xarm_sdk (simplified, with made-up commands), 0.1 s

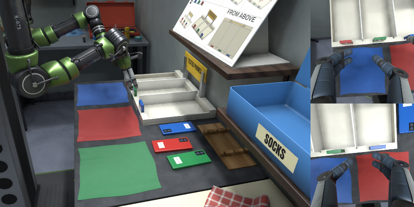R 446 6 136, 31 1 -95, 1 -100 0, 44, tips 0 -30 145, 12 31 146, -12 31 147. L 397 192 180, 47 0 -88, -14 -99 -8, 46, tips 0 32 145, 12 -31 147, -12 -31 147. Base. Camera 274 -1083 625, 22 85 -47, 97 -23 3
right.set_servo_cartesian([446.5, 6.0, 135.7, -179.8, -18.3, 0.5])
right.set_gripper_position(295)
right.move_thumb(0.0, -30.0, 145.3)
right.move_index(11.5, 31.0, 146.5)
right.move_middle(-11.5, 30.6, 146.6)
left.set_servo_cartesian([396.7, 192.3, 180.4, -175.0, -27.5, -10.3])
left.set_gripper_position(311)
left.move_thumb(0.0, 32.1, 145.3)
left.move_index(11.5, -31.2, 146.6)
left.move_middle(-11.5, -31.1, 146.6)
base.move(0.0, 0.0, 0.0)

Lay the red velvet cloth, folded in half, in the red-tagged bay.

right.set_servo_cartesian([434.7, -49.2, 99.8, -180.8, -7.0, 0.2])
right.set_gripper_position(306)
right.move_thumb(0.0, -31.7, 145.9)
right.move_index(11.5, 31.1, 147.1)
right.move_middle(-11.5, 30.7, 147.2)
left.set_servo_cartesian([364.6, 136.5, 158.5, -175.7, -21.5, -6.6])
left.set_gripper_position(312)
left.move_thumb(0.0, 32.2, 145.0)
left.move_index(11.5, -30.8, 146.5)
left.move_middle(-11.5, -31.6, 146.4)
